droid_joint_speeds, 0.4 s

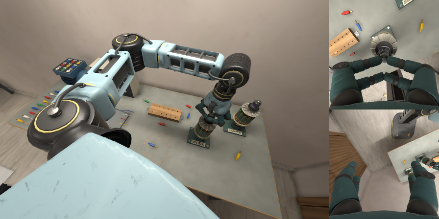R joints 24 144 4 91 -33 115 95, 272 -388 589, 0 0 -100, 0 100 0, 112, tips 19 -66 131, 19 66 131, -19 66 131, -19 -66 131. L joints 89 37 -87 111 -90 92 -21, 417 90 233, 0 0 -100, -10 -100 0, 7, tips 19 12 109, 19 -11 109, -19 -6 107, -19 6 107. Torso joints 774. Base. Head 42 54. Camera 106 48 645, 43 39 -81, 67 -74 0

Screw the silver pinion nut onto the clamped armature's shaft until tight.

[0.00, 0.00, 0.00, -0.01, 0.00, 0.00, 0.00, 0.00, 0.000, 0.000, 0.000, 0.000, 0.000, 0.000, 0.000, 0.000, 0.000, 0.000, 0.000, 0.000, 0.04, 0.06, -0.05, -0.05, 0.02, -0.02, -2.25, 1.00, 0.000, 0.000, 0.000, 0.000, 0.000, 0.000, 0.000, 0.000, 0.000, 0.000, 0.000, 0.000, -0.001, 0.000, 0.000, 0.000, 0.00, 0.00]
